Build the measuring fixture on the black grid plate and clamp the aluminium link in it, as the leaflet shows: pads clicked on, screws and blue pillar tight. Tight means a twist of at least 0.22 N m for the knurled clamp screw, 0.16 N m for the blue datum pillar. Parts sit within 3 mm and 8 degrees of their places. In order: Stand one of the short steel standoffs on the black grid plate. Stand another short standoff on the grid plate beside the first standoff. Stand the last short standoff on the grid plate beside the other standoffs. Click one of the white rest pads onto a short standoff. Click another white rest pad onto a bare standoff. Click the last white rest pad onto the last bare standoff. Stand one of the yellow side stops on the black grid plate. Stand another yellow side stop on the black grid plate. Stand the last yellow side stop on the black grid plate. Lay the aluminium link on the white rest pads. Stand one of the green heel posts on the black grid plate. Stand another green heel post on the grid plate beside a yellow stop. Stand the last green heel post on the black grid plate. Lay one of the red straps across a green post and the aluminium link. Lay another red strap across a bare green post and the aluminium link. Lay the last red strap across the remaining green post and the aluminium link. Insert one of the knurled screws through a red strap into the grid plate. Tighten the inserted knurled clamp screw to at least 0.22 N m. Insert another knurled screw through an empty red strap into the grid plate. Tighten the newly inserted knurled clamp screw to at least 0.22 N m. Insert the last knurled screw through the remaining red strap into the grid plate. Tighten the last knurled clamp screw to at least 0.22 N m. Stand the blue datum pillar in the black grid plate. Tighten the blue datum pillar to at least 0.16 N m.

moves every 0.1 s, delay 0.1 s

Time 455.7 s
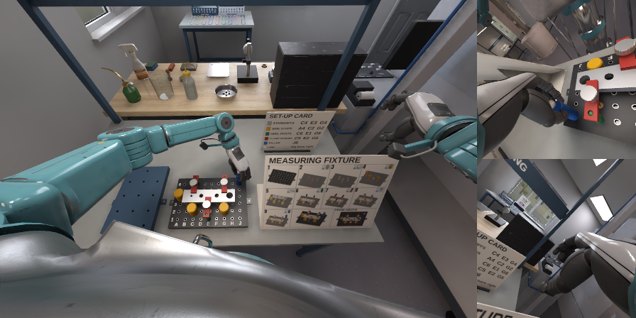C553 R595569331514583554520444580065t515506625i524587625m507587626e631562231 L501642334500600501439500580017t517470624i524438625m505437625e434574312 E514553

L502500499500556501500
L502499499500556501500
L501499499500556501500
L501499499500556501500
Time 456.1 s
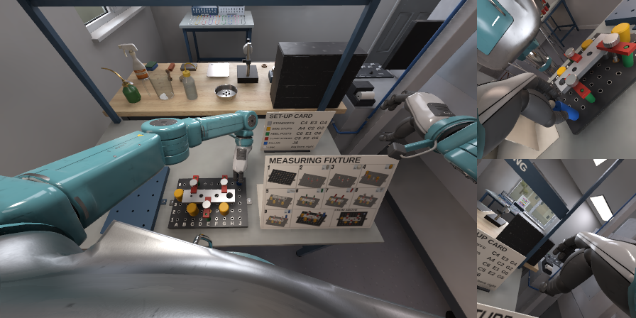C553 R595569331514583554520444580065t515506625i524587625m507587626e630562231 L501642334501600500526500597018t517470624i524438625m505437625e464568313 E514553

L501499499501556501500
L501499499501554501500
L501499499500536501500
L501499499500515501500
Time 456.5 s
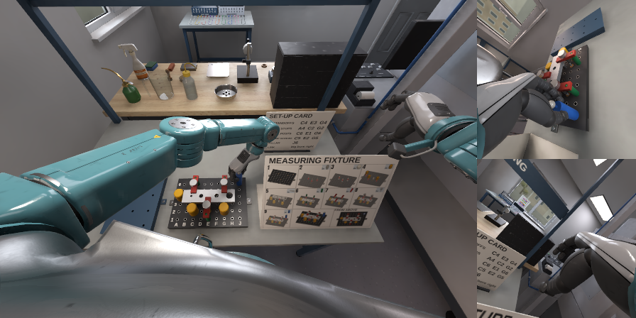C553 R595569331514583554520444580065t515506625i524587625m507587626e630562231 L501642334501600499582500557018t517470624i524438625m505437625e470567311 E514553

hold
Lt497484495m501507497
Lt497487496i499506498m501506497
L500499498500499501500t499495499i500502499m500502499
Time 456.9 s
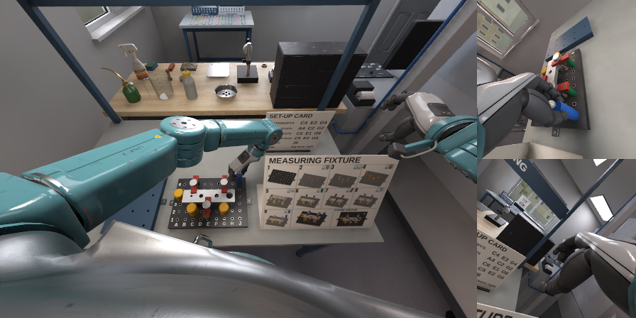C553 R595569331514583554520444580065t515506625i524587625m507587626e630562231 L501642334500600500584500555018t516470624i524437625m506436625e470567311 E514553

L500499498500496501500t501500500i500499500m499500500
L500499499500478500500t501501500m499499500
L501500499501457500500t500501500i500498500m500498500
L500501500501446501500t500502500i500498500m500498500e490502503
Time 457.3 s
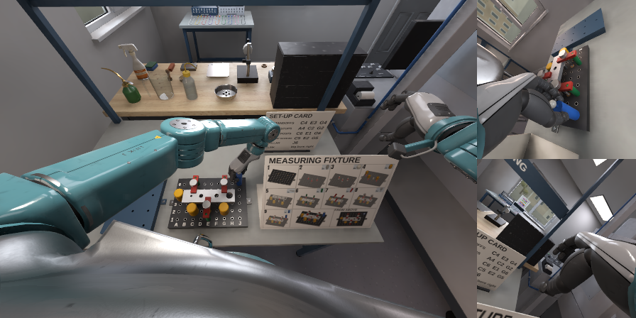C553 R595569331514583555520444580065t515506625i524587625m507587626e630562231 L501641334500600500562500578022t517472625i524435625m505435626e470568311 E514553

L499501500500445500500t500504500i499496500m500495500
L499500500500445500500t499504500
L499500500500444500500t499502500m501498500
L499500500500444500500i500499500e440511503
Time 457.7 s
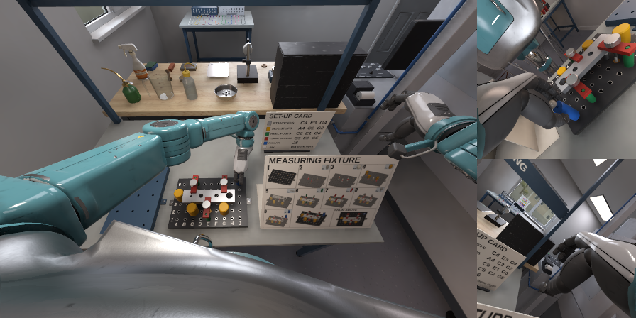C553 R595569331514583555520444580065t515506625i524587625m507587626e630562231 L501642334499600500486499599030t516476625i523431625m506431626e454571314 E514553

L499500500500444499500
L500500500500444499500
L500500500500444499500
L499500499500446499500e447504486
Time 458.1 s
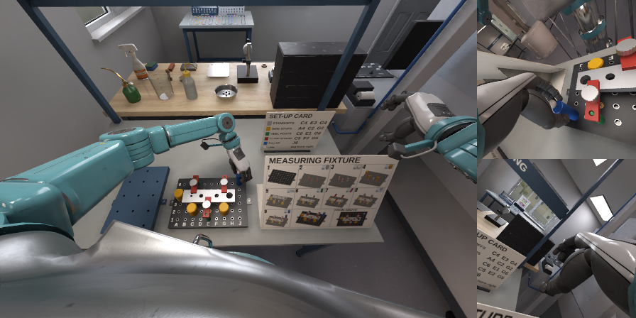C553 R595569331514583555520444580065t515506625i524587625m507587626e630562231 L501642334499600500418499557030t516476625i523431625m507431626e429576311 E514553

L499500499501448499500
L500500498500450499500e465509481
L502500497500451499500e477525471
L502500498501451499500e490540461
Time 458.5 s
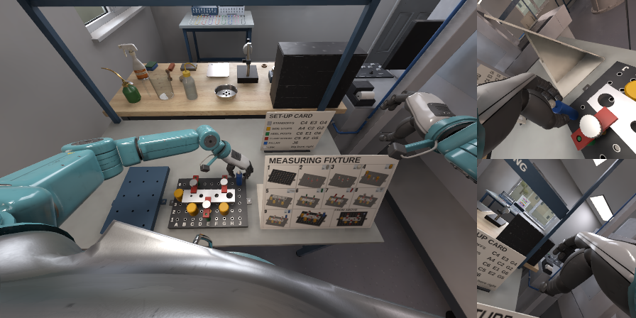C553 R595569331514583554520444580065t515506625i524587625m507587626e630562231 L501642334499600499400499495030t516476625i523431625m507431626e417577306 E514553

L501499500501449500500e501543458
L499500501501446500500
L500499501501444500500
L500499500502452500500
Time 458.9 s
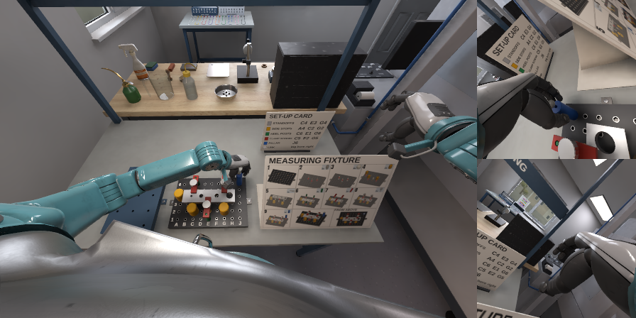C553 R595569331514583555520444580065t515506625i524587625m507587626e630562231 L501642334500600499431499428030t516476625i523431625m507431626e416593290 E514553

L500499500502473501500
L500499500501491501500
hold
hold
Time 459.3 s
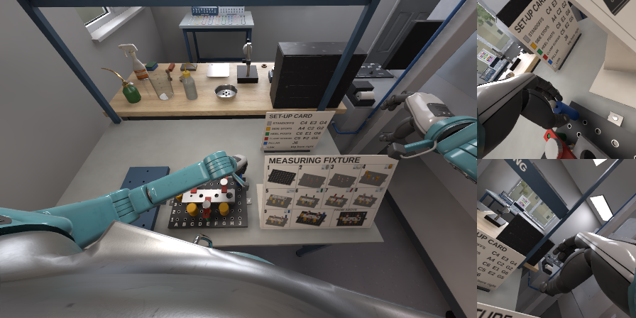C553 R595569331514583554520444580065t515506625i524587625m507587626e630562231 L501641334500600500460500409030t516476625i523431625m507431626e424601283 E514553

hold
hold
L501501499
hold
hold
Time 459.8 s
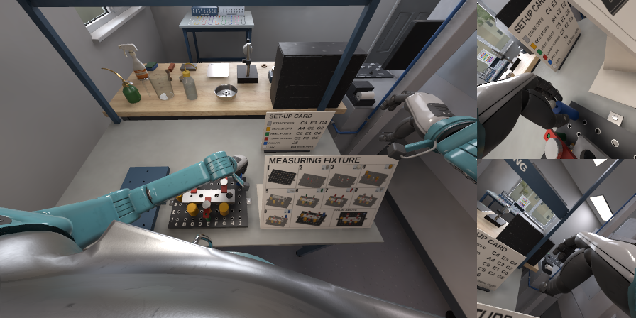C553 R595569331514583554520444580065t515506625i524587625m507587626e630562231 L501642334500600500459500409030t516476625i523431625m507431626e424601283 E514553

L501500500
hold
Lt499497500i500501500m500502500
L500500500500501500500t499493500i500505500m500506500
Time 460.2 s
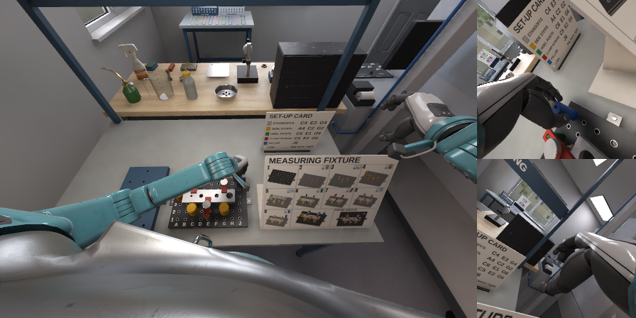C553 R595569331514583554520444580065t515506625i524587625m507587626e630562231 L502642334500600500459500409029t515476625i523431625m507431626e424601283 E514553

hold
L500500500500501500500t500494500i500505500m500506500
L500500500500502500500t500499499i500505500m500501499
L500500500500503500500i500505500
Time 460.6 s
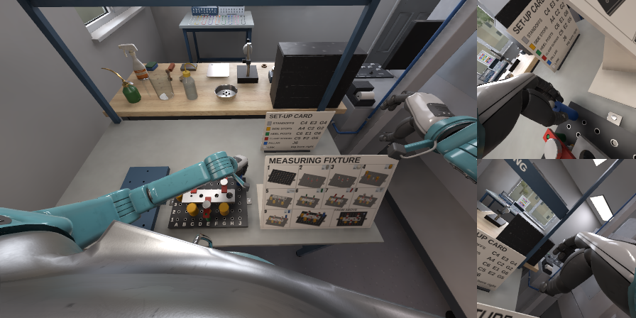C553 R595569331514583554520444580065t515506625i524587625m507587626e630562231 L502642334500600500458500409021t515472625i523436626m507435626e424601283 E514553

L500500500500504500500t500494499i500501500m500504499
L500500500500521500500t501488497i500503498m500507498
L499500500500541500500t501484496i499504498m499508498
L499500500499552500500i499505498m499508497
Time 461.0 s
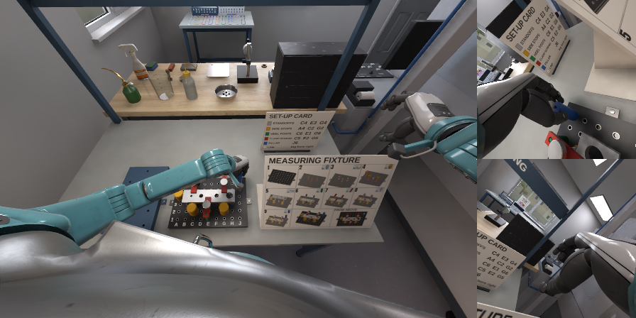C553 R595569331514583555520444580065t515506625i524587625m507587626e630562231 L502642334499600500439500421019t515471625i524438625m507436626e421599285 E514553

L500500500499553500500t501484496m500509497
L500500501499552499500t500482495i499506498m500510496
L500500501499551499500
L500500501499552499500
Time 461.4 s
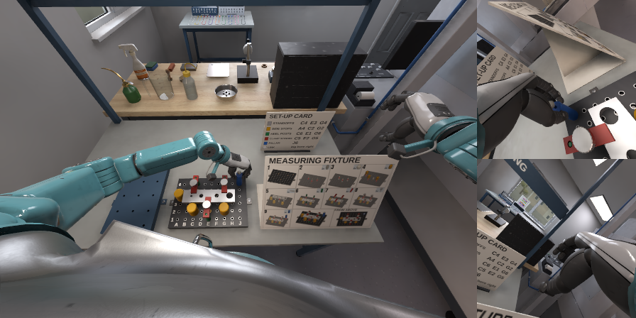C553 R595569331514583555520444580065t515506625i524587625m507587626e630562231 L501642334499600500400499494018t517470625i524438625m506436626e416584300 E514553

L501499501500554499500
L502499501500556499500
L502499501499557500500
L502499501499556500500
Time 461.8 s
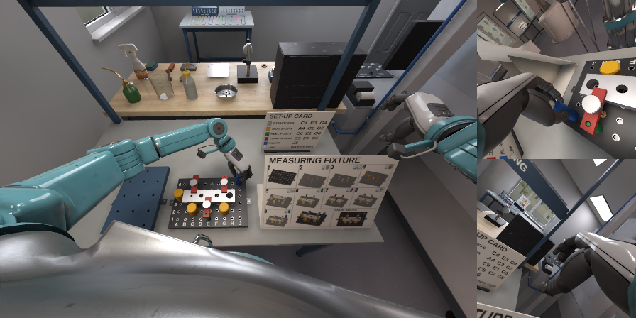C553 R595569331514583554520444580065t515506625i524587625m507587626e631562231 L501642334500600500426500567017t517470625i524438625m506436626e433579309 E514553

L503499500500556500500t497483494i499507498e561480515
L503499500500556500500
L503499500500557500500
L503499499500557501500
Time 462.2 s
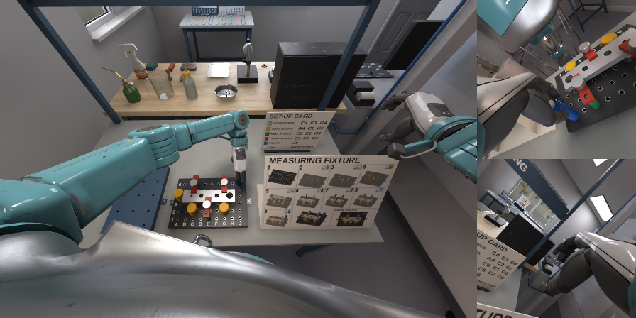C553 R595569331514583554520444580065t515506625i524587625m507587626e631562231 L501642334501600500487500599017t517469625i524438625m506436626e452573313 E514553

L502498499500556501500
L502498499500556501500
L502498499500557500500t496483495m500509497e513492499
L502498499500545500500
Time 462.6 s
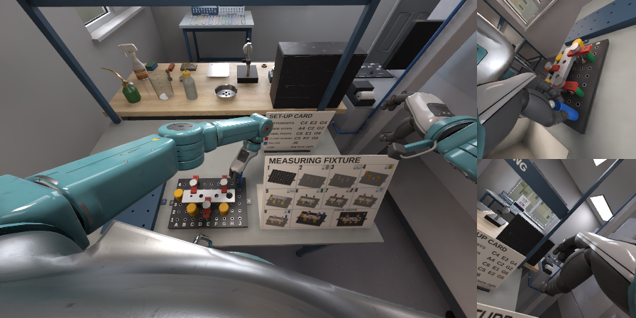C553 R595569331514583554520444580065t515506625i524587625m507587626e630562231 L501642335501600500571500570018t517470625i524438625m506436626e470568311 E514553

L502499498500523501500
hold
hold
L501498498500499500500t497487496i499505498m500507497
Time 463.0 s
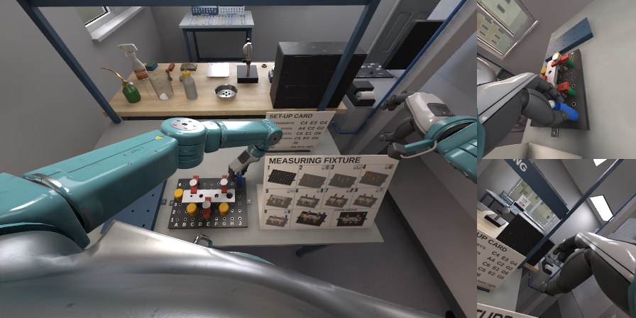C553 R595569331514583554520444580065t515506625i524587625m507587626e630562231 L501642335500600500584500555018t516470625i524438625m506436626e470568311 E514553

L501499498500494500500t499496499i500502500m500502499
L501499498500476500500t500501500i500499500m500499500
L502499498500456500500t500501500i500499500m500499500
L501499498500446500500t500501500i500498500m500498500e488502504
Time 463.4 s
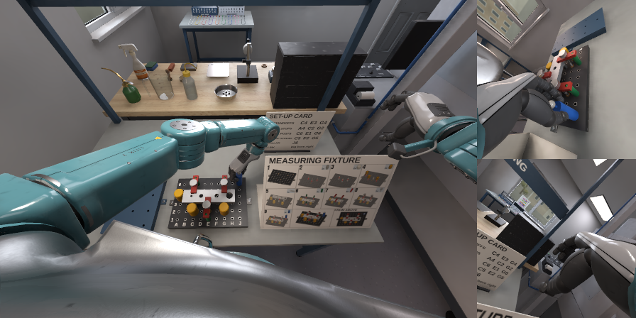C553 R595569331514583554520444580065t515506625i524587625m507587626e630562231 L501642334500600500561500579022t516472625i525436625m506435626e470568311 E514553

L500500499500444500500t500502500i500498500m500498500
L499500500500444500500t500505500i499495500m500495500
L499500500500444500500t500505499m500497499e445511508
L499500500500444500500t500502499
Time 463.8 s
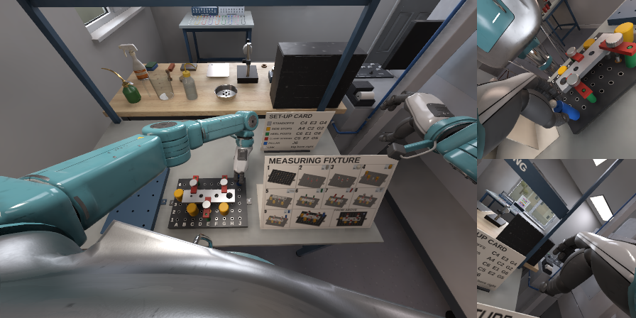C553 R595569331514583554520444580065t515506625i524587625m507587626e630562231 L501642334500600501484499599030t516476625i524431625m507431626e454571314 E514553

L500500500500444500500t499500500
L500500500500444499500
L500500500500444499500e441509486
L499500499500446499500t500499500
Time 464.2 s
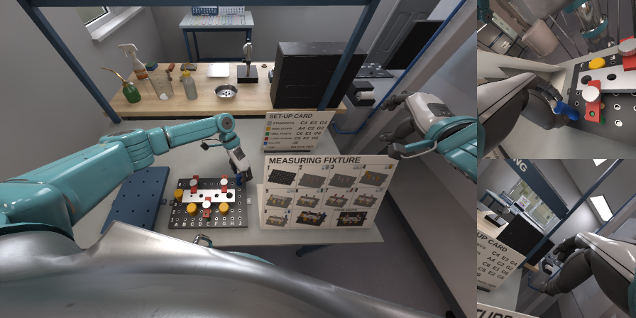C553 R595569331514583555520444580065t515506625i524587625m507587626e630562231 L502642335499600500417499555031t515476625i524430625m507430625e429576310 E514553

L499501499500448499500
L500501498500449499500e467513478
L501500497500450499500e479528468
L502499498501449499500e493543457
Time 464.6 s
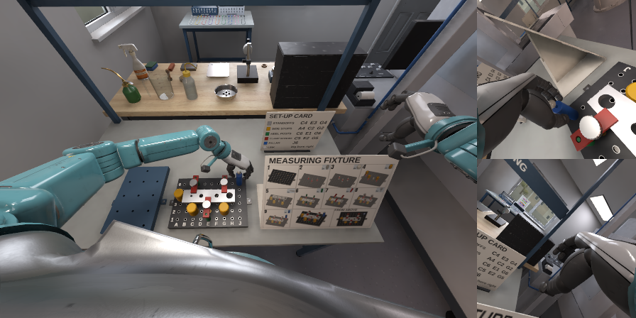C553 R595569331514583555520444580065t515506625i524587625m507587626e630562231 L501642334499600499400499493030t515476625i524430625m507430625e417579304 E514553

L500500500501446500500e505545456
L499500502502457500500
L500499502502478500500
hold
